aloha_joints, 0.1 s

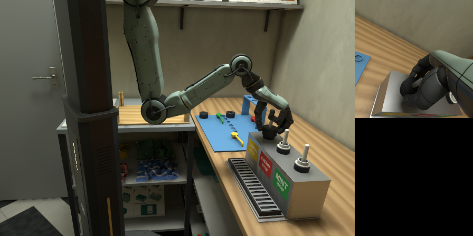R joints 41 2 126 -4 -89 5, 442 -311 177, 3 -3 -100, 68 -73 5, 46, tips 19 22 149, 31 88 150, 9 88 150, -13 52 68. Torso joints 771. Base. Camera -309 -800 533, 53 77 -37, 83 -56 3
[0.722, 0.031, 2.203, -0.064, -1.545, 0.080, 0.40, 0.019, 0.022, 0.149, 0.031, 0.088, 0.150, 0.009, 0.088, 0.150, -0.013, 0.052, 0.068, 0.771, 0.000, 0.000, 0.000]

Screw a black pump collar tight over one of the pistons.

[0.703, 0.048, 2.177, -0.076, -1.537, 0.096, 0.40, 0.019, 0.023, 0.149, 0.031, 0.089, 0.150, 0.008, 0.089, 0.150, -0.013, 0.052, 0.068, 0.771, 0.000, 0.000, 0.000]
